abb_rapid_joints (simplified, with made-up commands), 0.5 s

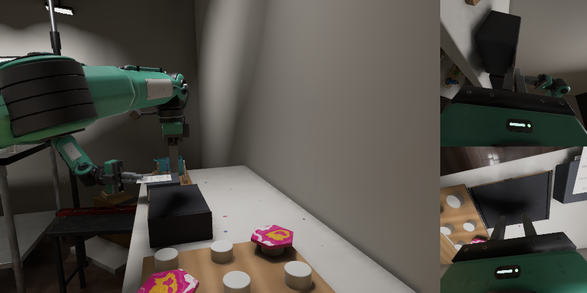R joints 103 11 -92 76 102 -92 65, 638 20 166, 0 1 -100, 1 100 1, 36. L joints 64 78 -97 134 -54 -36 32, 530 245 79, 87 -48 -3, 3 -1 100, 5. Torso joints 526. Base. Camera 593 -729 345, 22 96 -17, 97 -23 -3
T_ROB_R: MoveAbsJ [102.7,11.3,-92.4,75.8,102.0,-92.3,65.0], v10, fine, tool0;
T_ROB_R: g_MoveTo 35.9;
T_ROB_L: MoveAbsJ [63.6,78.2,-97.2,133.6,-53.5,-35.5,31.9], v10, fine, tool0;
T_ROB_L: g_MoveTo 5.0;
Set_torso [526.1];
Set_base [0.0,0.0,0.0];

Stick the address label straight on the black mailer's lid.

T_ROB_R: MoveAbsJ [102.7,11.4,-92.4,75.9,102.0,-92.3,65.1], v10, fine, tool0;
T_ROB_L: MoveAbsJ [66.2,80.0,-95.9,136.2,-47.0,-33.9,27.5], v60, fine, tool0;
T_ROB_L: g_MoveTo 0.0;
Set_base [0.0,-0.1,0.0];
